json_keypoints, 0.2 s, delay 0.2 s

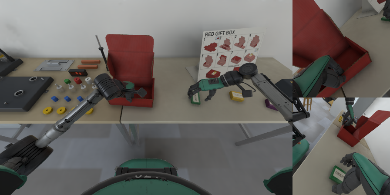R 467 -291 839, 1 5 -100, 22 97 6, 74, tips 15 2 124, 21 91 125, 4 91 125, -12 92 122, -27 93 108. L 440 79 868, 0 -1 -100, -98 19 0, 0, tips 16 -37 124, 21 -50 125, 5 -49 124, -12 -47 121, -27 -48 109. Base. Head 0 45. Camera 139 0 1276, 60 0 -80, 0 -100 0
{"right": {"points": [465.6, -297.6, 959.0, 457.2, -337.2, 836.6, 477.5, -245.2, 841.8], "thumb": [15.1, 1.9, 124.4], "index": [20.8, 91.2, 125.4], "middle": [3.6, 91.3, 125.2], "ring": [-12.2, 91.7, 121.6], "little": [-27.4, 93.0, 107.8]}, "left": {"points": [439.6, 80.3, 988.0, 430.0, 81.0, 868.0, 449.6, 77.1, 868.1], "thumb": [15.5, -36.9, 124.3], "index": [20.7, -49.7, 125.3], "middle": [4.7, -49.3, 124.5], "ring": [-12.3, -47.4, 121.4], "little": [-27.5, -48.4, 108.6]}, "base": [0.0, 0.0, 0.000], "head": [0.001, 0.785]}

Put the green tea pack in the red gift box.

{"right": {"points": [465.6, -297.7, 959.0, 457.2, -337.2, 836.6, 477.6, -245.2, 841.8], "thumb": [15.2, 2.8, 124.3], "index": [20.7, 91.4, 125.4], "middle": [3.7, 91.5, 125.2], "ring": [-12.1, 91.9, 121.6], "little": [-27.2, 92.2, 108.1]}, "left": {"points": [413.2, 15.9, 987.7, 403.6, 15.2, 867.7, 423.5, 13.9, 867.8], "thumb": [17.2, -58.7, 114.7], "index": [19.8, -38.9, 121.1], "middle": [4.8, -46.6, 123.2], "ring": [-11.9, -45.6, 120.5], "little": [-27.2, -48.8, 109.4]}, "base": [0.0, 0.1, 0.000]}
